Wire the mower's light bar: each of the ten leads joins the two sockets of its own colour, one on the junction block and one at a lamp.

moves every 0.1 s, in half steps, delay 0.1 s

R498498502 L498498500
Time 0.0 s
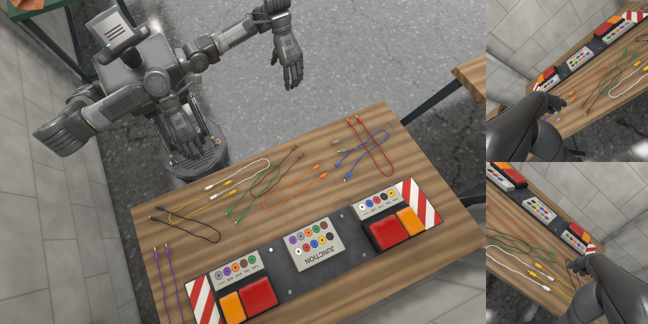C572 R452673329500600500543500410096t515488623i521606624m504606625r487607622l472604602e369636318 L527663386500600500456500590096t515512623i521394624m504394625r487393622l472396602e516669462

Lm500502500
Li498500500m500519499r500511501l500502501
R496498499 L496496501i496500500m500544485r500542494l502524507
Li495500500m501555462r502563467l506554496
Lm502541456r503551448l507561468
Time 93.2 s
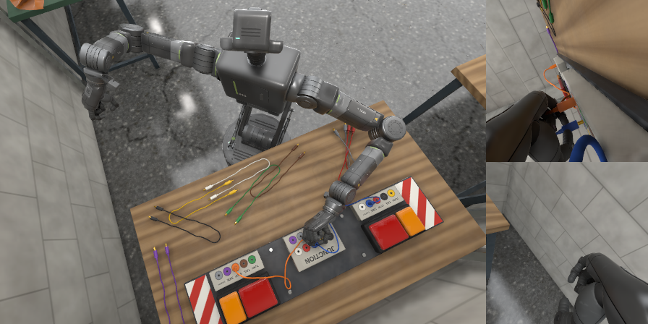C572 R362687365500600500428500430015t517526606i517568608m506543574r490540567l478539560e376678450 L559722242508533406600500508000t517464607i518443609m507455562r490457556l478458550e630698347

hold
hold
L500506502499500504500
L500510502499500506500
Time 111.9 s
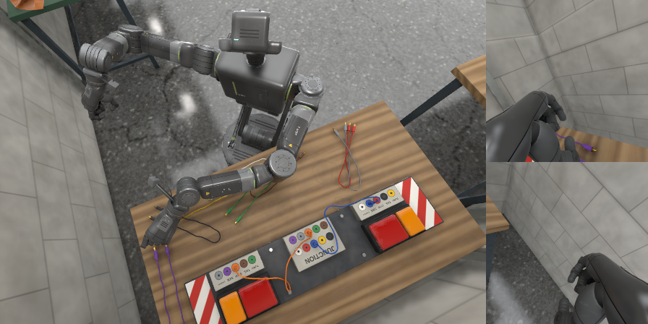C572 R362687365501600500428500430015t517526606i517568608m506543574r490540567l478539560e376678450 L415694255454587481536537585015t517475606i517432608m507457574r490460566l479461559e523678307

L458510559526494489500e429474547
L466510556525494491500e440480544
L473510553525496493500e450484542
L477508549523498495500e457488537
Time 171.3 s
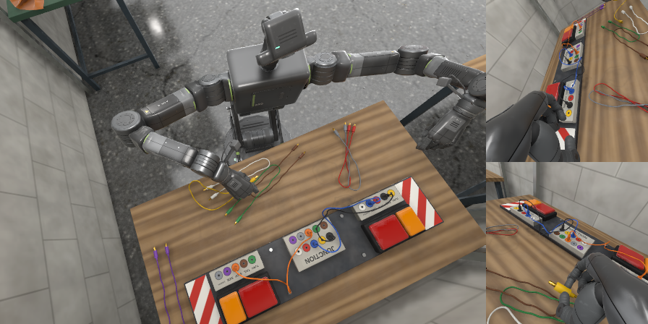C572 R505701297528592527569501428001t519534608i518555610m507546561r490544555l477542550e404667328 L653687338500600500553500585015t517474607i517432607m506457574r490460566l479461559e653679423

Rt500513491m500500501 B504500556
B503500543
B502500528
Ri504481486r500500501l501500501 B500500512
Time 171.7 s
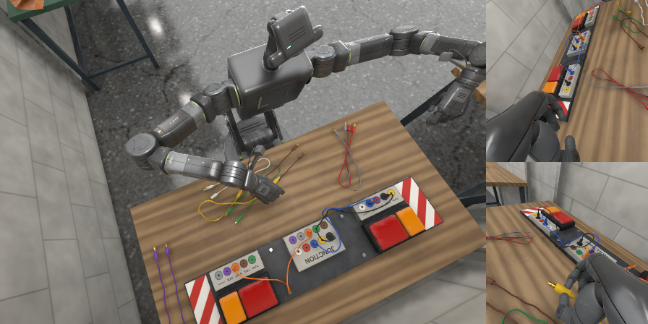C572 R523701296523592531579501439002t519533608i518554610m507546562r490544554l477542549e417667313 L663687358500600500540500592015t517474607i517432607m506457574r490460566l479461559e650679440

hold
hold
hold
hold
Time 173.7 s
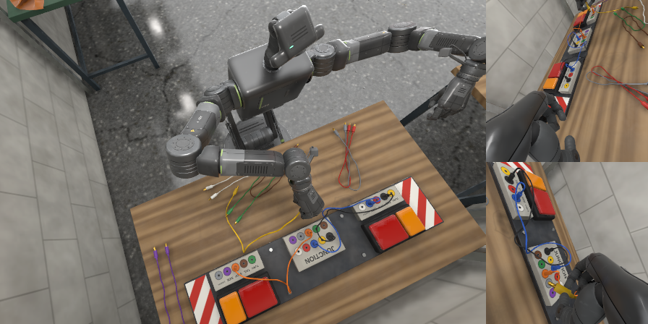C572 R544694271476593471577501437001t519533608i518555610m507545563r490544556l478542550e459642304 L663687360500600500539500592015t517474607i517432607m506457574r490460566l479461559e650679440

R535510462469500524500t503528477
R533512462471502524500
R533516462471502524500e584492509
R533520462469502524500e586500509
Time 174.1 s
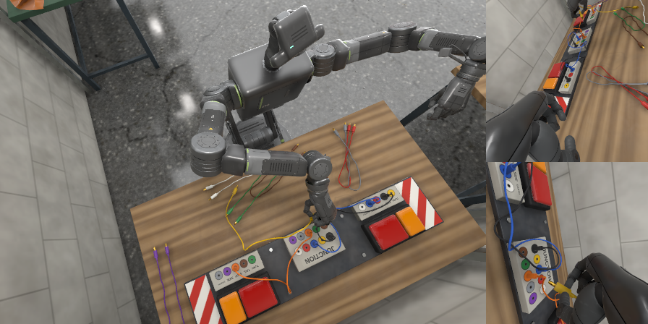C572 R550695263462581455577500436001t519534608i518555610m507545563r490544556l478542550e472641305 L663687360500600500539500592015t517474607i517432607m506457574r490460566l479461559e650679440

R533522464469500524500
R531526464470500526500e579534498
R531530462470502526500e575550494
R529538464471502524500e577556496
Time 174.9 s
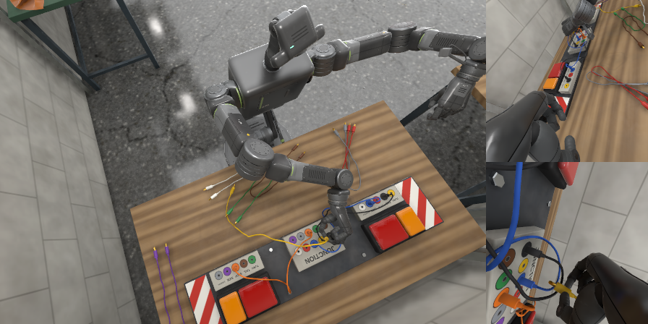C572 R564708247439539431575500434001t519534608i518555610m507545563r490544556l478542550e502657305 L663687360500600500539500592015t517474607i517432607m506457574r490460566l479461559e650679440

R503534496t502523482i508471475
R498512500t501520486i506474479m500501498r500500499l500500499
Rt500516489i505477483
R498498502t500513491i505479486m500501499
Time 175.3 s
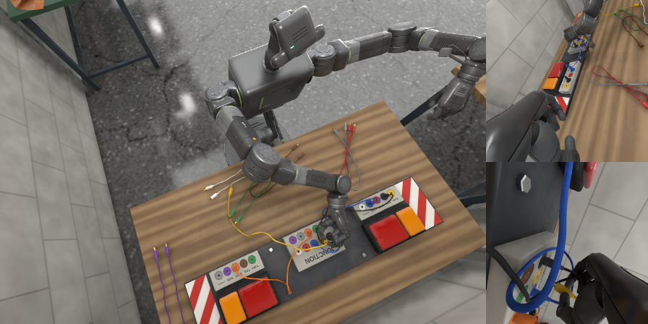C572 R565716245438535430575500434001t519534608i518555610m507545562r490544555l478542550e506662305 L663687359500600500539500592015t517474607i517432607m506457574r490460566l479461559e650679440

Rl501500501
hold
hold
Rm500499501r500500501
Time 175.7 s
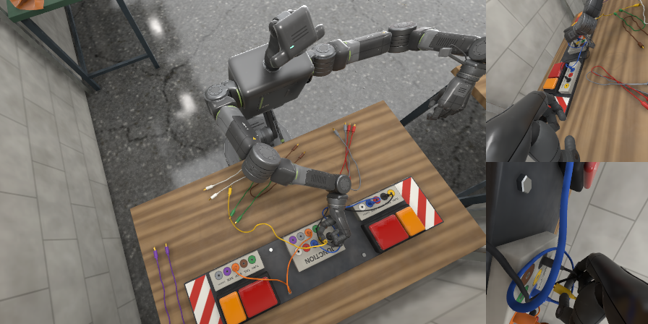C572 R565716245438536430575500434002t519533608i518554610m507546561r490544555l478542550e506663305 L663687360500600500539500592015t517474607i517432607m506457574r490460566l479461559e650679440

hold
hold
hold
hold
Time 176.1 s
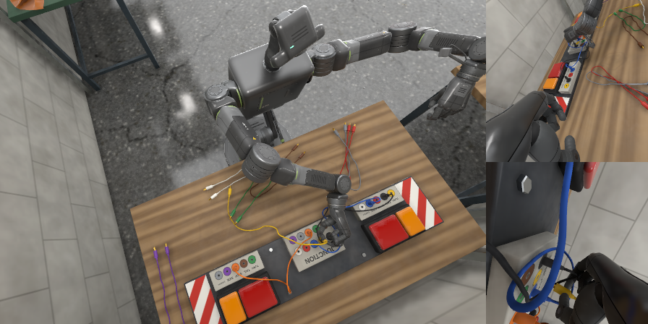C572 R565716245438536430575500434002t519532608i518554610m507545562r490544556l478542551e506662305 L663687360500600500539500592015t517474607i517432607m506457574r490460566l479461559e650679440

hold
hold
hold
R500504502499500504500
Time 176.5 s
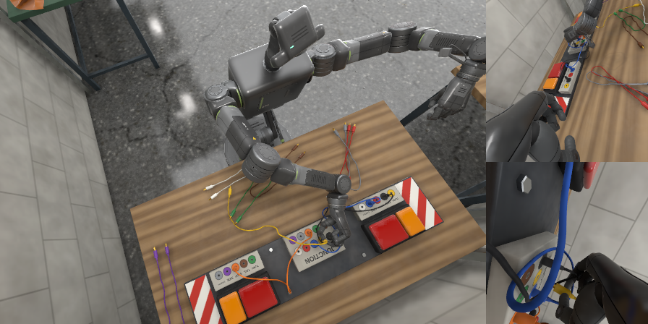C572 R565716245438536430575500434002t519532608i518554610m507545562r490544556l478542551e506662305 L663687360500600500539500592015t517474607i517432607m506457574r490460566l479461559e650679440

R502512500499500510500e512526500
R504516501498500514500e514532500
R504518501498500512500e514528502
R500512500e508522499
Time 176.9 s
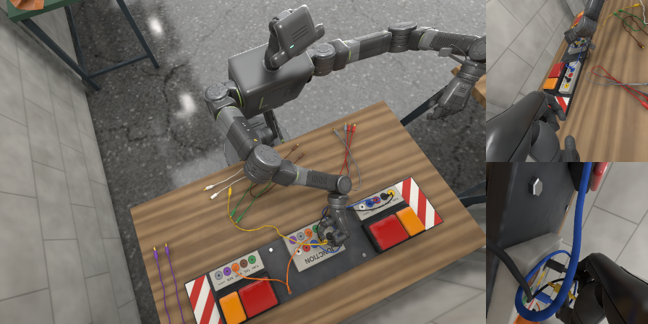C572 R566718245436532430575504434002t519532608i518554610m507545562r490544556l478542551e507666305 L663687360500600500539500592015t517474607i517432607m506457574r490460566l479461559e650679440

R498508502e501520496
Rt500518488i505478483
Rt501521486i506476480
R498502502500498502500t502523483i507474477
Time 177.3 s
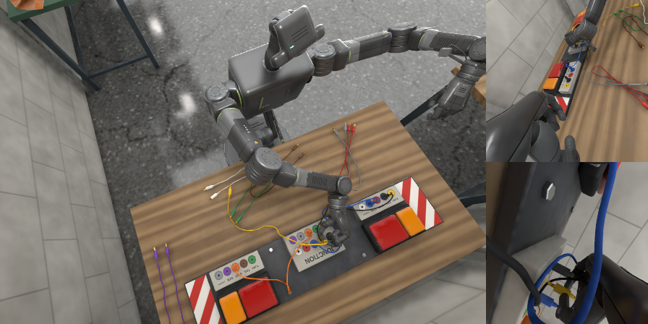C572 R566720245435530430575505434002t519533608i518554610m507545562r490544556l478542551e508669304 L663686360500600500539500592015t517474607i517432607m506457574r490460566l479461559e650679440

Rt502526481i507472474
Rt502528478i508471471
R498500502500500500500t503529478i509470470
hold
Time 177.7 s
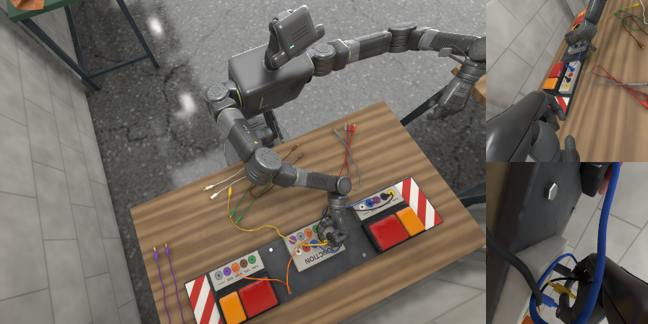C572 R566720244435529429575506434001t519533608i518554610m507545562r490544556l478542551e508670304 L663687360500600500539500592015t517474607i517432607m506457574r490460566l479461559e650679440

R497502504
R497506504e498512498
R496510503e497518496
Re497522494
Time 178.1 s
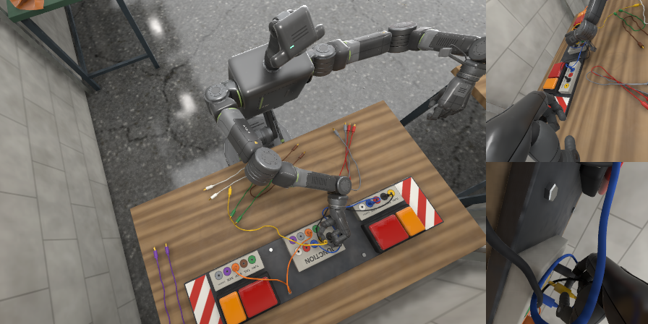C572 R566721245435529430575506434001t519534608i518555610m507545563r490544556l478542551e507671303 L663687360500600500539500592015t517474607i517432607m506457574r490460566l479461559e650679440

R497508504500500498500
R499508506501500494500
R501510506503498492500e502496502
R499510504503498496500
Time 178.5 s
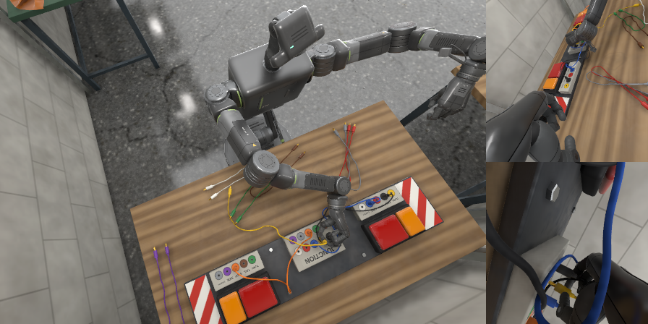C572 R566722245436532430574504433001t519534608i518555610m507545563r490544556l478542551e506672303 L663687360500600500539500592015t517474607i517432607m506457574r490460566l479461559e650679440

hold
hold
hold
hold
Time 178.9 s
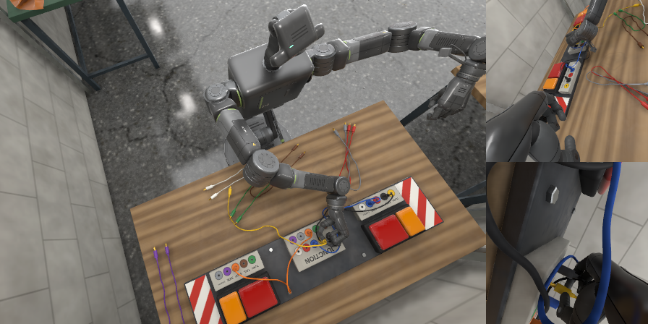C572 R566722245436533430575504434001t519534608i518555610m507545563r490544556l478542551e506672303 L663687360500600500539500592015t517474607i517432607m506457574r490460566l479461559e650679440

hold
R499508504497498496500
R499516504493498489500
R497520504492498487500
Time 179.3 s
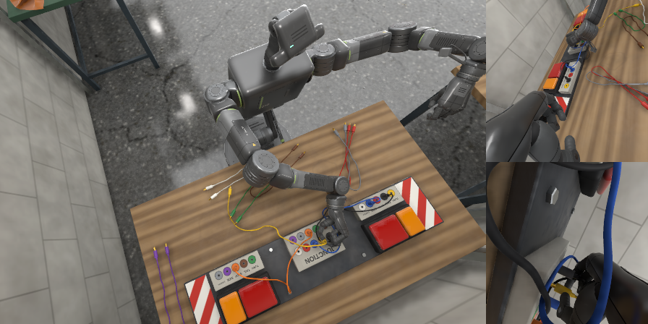C572 R566722245437533430575501434001t518534608i518555610m507545563r490544556l478542551e506672303 L663687360500600500539500592015t517474607i517432607m506457574r490460566l479461559e650679440

R498524502489500489500
R498528502491500489500
R500532502493498489500
R500532500497498494500
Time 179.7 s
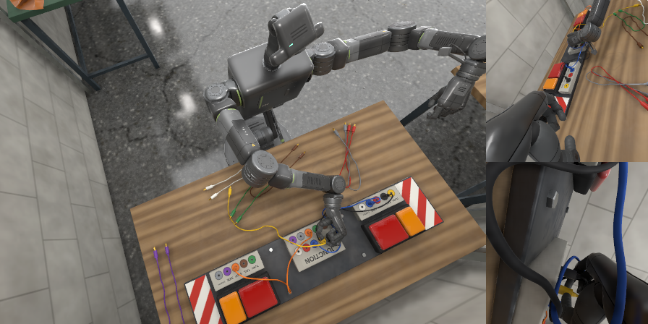C572 R565724245440534428574489434001t515534607i518556610m507545563r490544556l478542551e506674302 L663686360500600500539500592015t517474607i517432607m506457574r490460566l479461559e650678440

hold
R500528500502498500500
R500526500504498499500
R500526500506496497500
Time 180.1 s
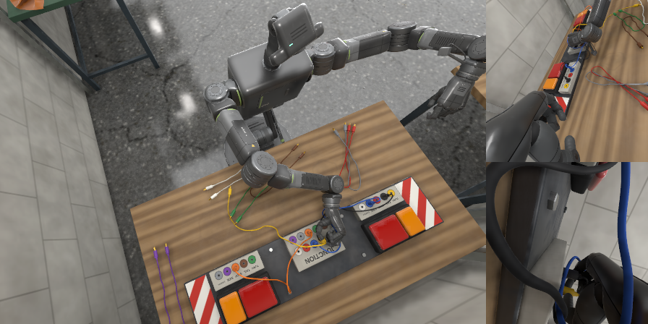C572 R565724245441535427574486434001t513535607i518556610m507545563r490544556l478542551e505675302 L663686360500600500539500592015t517474607i517432607m506457574r490460566l479461559e650678440

R500524500
R500518500507498509500
R502510500510500519500
R502502500511500526500
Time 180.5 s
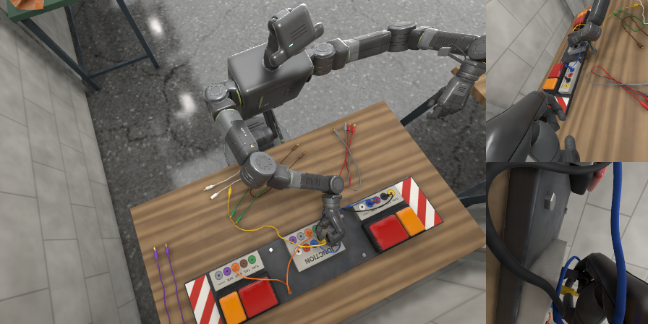C572 R566724245441537428574490434001t514535607i518556610m507545563r490544556l478542551e504674302 L663686360500600500539500592015t517474607i517432607m506457574r490460566l479461559e650679440

R502498500509498523500
R502498500504498515500
hold
R500506502496498497500
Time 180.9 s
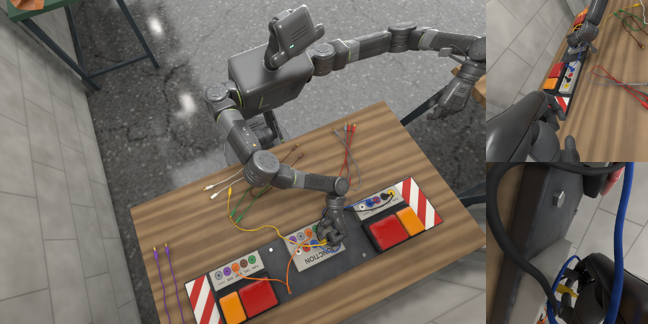C572 R566724245437533430575503434001t517535607i518556610m507545563r490544556l478542551e507673303 L663687360500600500539500592015t517474607i517432607m506457574r490460566l479461559e650679440

R500512502495498493500
R500514502495500493500
hold
hold
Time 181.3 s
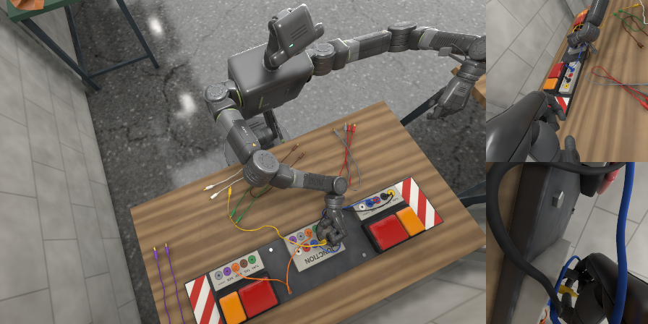C572 R566724245438533429575498433001t516535607i518556610m507545563r490544556l478542551e507673303 L663686360500600500539500592015t517474607i517432607m506457574r490460566l479461559e650678440

Rt506527480i508470473
Rt505521486i506476480m500499502r500499502l501499502
Rt503506495i502495493m500498507r500498506l501499503
Rt502494499i499509498m499500508r500498506l501498507
Rt502492500i499512498m499500507l500499504
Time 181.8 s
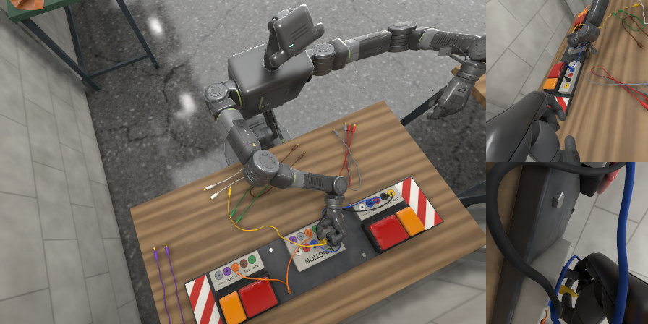C572 R566724245438533429575498433001t516535606i519557609m507544568r490542560l479541553e507673303 L663687360500600500539500592015t517474607i517432607m506457574r490460566l479461559e650678440

Rt502491501i498512500m499500507r500500502
Rm500500505r500500502l500500502
Rt500499500i499504500m500500504r500500502
R497496504r500500502
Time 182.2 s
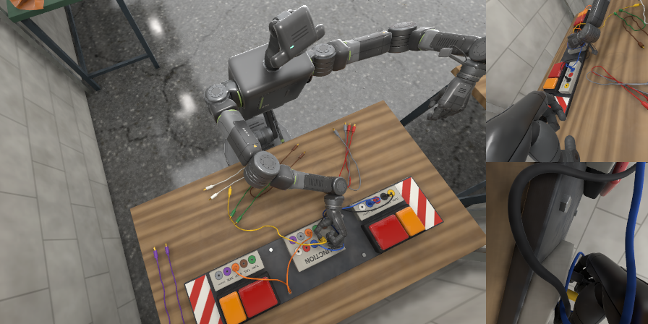C572 R566726245438533429575498434016t518525607i517570607m506544576r490541564l479540558e507674303 L663687360500600500539500592015t517474607i517432607m506457574r490460566l479461559e650679440

R496488501504500497500l500499501
R494480499509500495500t500501500i500499500r500499501
R492474499511500493500r500499501
R494476501511500493500i500498500m500499499l501500501
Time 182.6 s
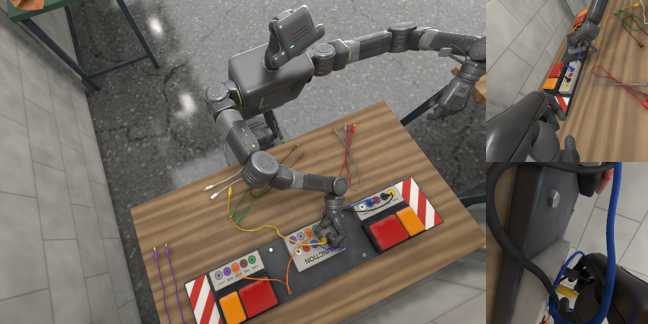C572 R565723245439539431575500434015t518526607i517570607m506544577r490541565l478539559e504671302 L663687360500600500539500592015t517474607i517432607m506457574r490460566l479461559e650679440

R496482501507500495500i500498500m500500498
Ri500498500m500500498
hold
Rm500500499
hold
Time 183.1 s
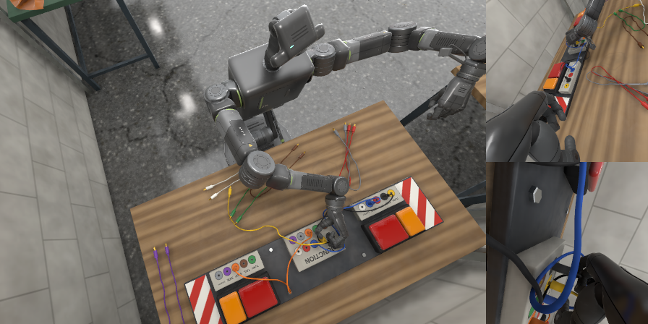C572 R565721245440542432575500434013t518527607i517568608m506543574r490540566l479539560e503670301 L663687360500600500539500592015t517474607i517432607m506457574r490460566l479461559e650679440

Rt500504500i501495500
hold
R498500500t500504500i501495500
Ri500495500
Rt500502500i500495500
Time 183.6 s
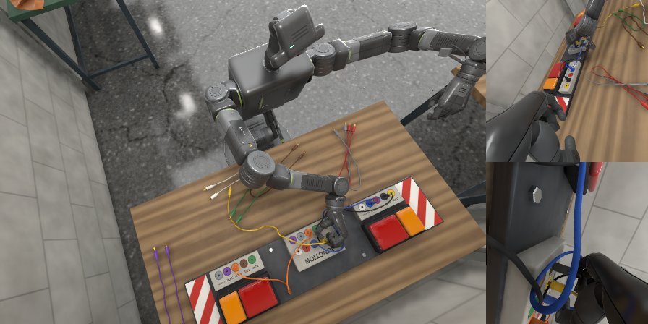C572 R565721245440542432575500434007t518531607i518562608m506543574r490540566l479539560e503670302 L663687360500600500539500592015t517474607i517432607m506457574r490460566l479461559e650679440

Rt500502500i500495500
Rt500503500i501495500
Rt500498500i500497500
Rt501508495i502492495m500500499r500500499l500500499
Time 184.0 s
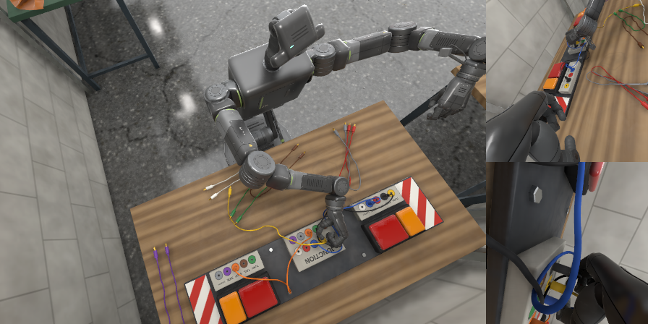C572 R565721245440542432575500434003t517533607i518558608m506543574r490540566l479539560e503670302 L663687360500600500539500592015t517474607i517432607m506457574r490460566l479461559e650679440

Rt502518489i503484488m500500497r500500497l500500497
Rt503526483i505478482m500500497
Rm500500497r500500497l501500497
Rt504526483i505476482m500500497r500500497l501500498
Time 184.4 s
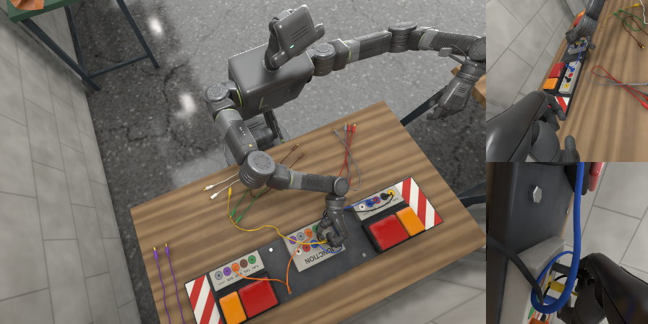C572 R565721245440542432575500434001t518534606i519556607m506543572r490540563l479539557e503670302 L663687360500600500539500592015t517474607i517432607m506457574r490460566l479461559e650679440

Rt505526482m500500497l501500498
Rt505527480i506475480m500500497r500500497l500500498
Rm500500497l500500498
Rt504524483i505478483m500500497r500501497l500500498
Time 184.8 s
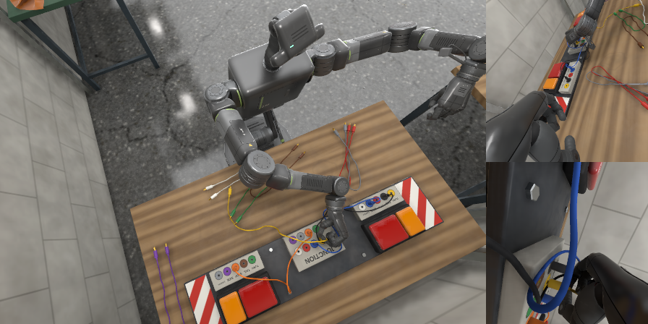C572 R564721244440542432575500433000t518540603i520551605m506543567r490540560l479539554e502670301 L663686359500600500539500592015t517474607i517432607m506457574r490460566l479461559e650678440

Rm500500497l500501498
hold
Ri505477482m500501498r499501498l500501499
R501508504499498496500
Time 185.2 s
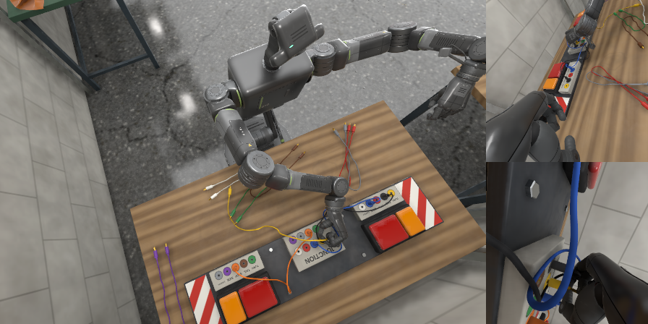C572 R565721244440542432575499433000t518540604i519552606m506544564r490541557l479540552e503670301 L663687360500600500539500592015t517474607i517432607m506457574r490460566l479461559e650679440

R501518504495498491500
R499524506493500489500t505525482i506477481r500502499l500501499
R501528508497500492500
R501528508499498496500t505525481i506477481
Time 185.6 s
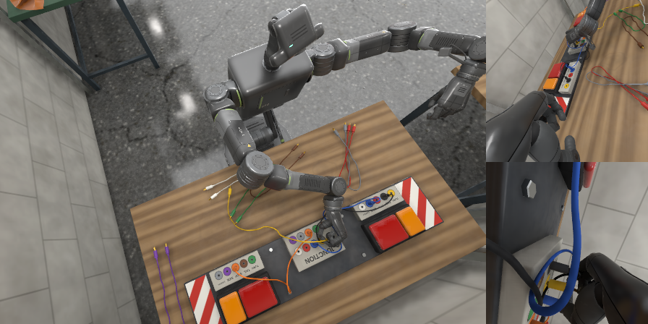C572 R564721244443542430574491434000t517541604i520550605m506545563r490543556l478541551e501670301 L663686360500600500539500592015t517474607i517432607m506457574r490460566l479461559e650678440

R501528506502498498500
hold
hold
R501530504500500500500
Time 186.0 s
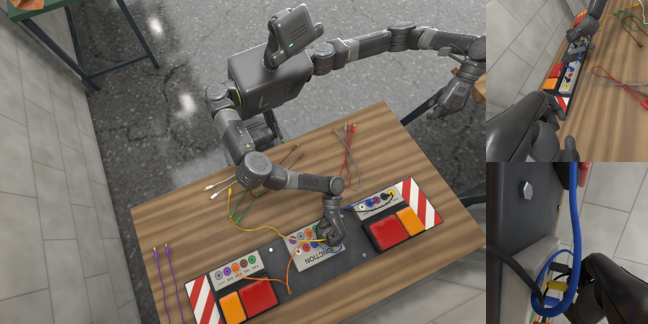C572 R564721244444543429574489434000t517541604i520551606m506545563r490543556l478542551e501671300 L663687360500600500539500592015t517474607i517432607m506457574r490460566l479461559e650678440

R499534504498498498500
R499536504498498498500
R499538506500498498500
Ri506476480
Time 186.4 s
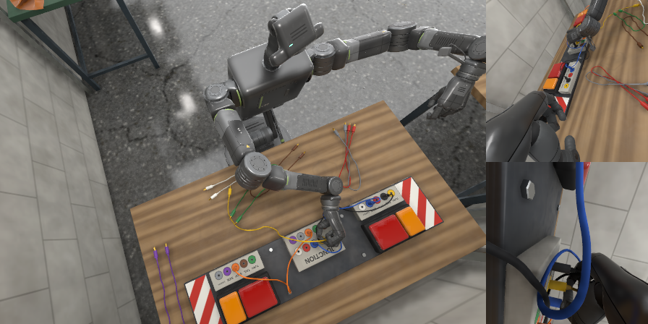C572 R564722244445544429574485434000t517542605i520551606m506545563r490543556l478542551e500672300 L663687360500600500539500592015t517474607i517432607m506457574r490460566l479461559e650679440

Rt506525480
hold
hold
R505524507507498509500
R505518507512498516500
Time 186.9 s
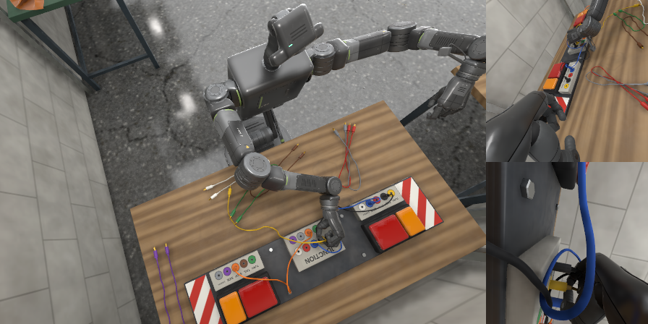C572 R564722244446544428574483434000t517542605i519551606m506545563r490543556l478542551e500672300 L663686360500600500539500592015t517474607i517432607m506457574r490460566l479461559e650679440

R505514507512500518500i506475479
R505512507508500513500t506525479i506475478
R505512509505498509500
R505512509
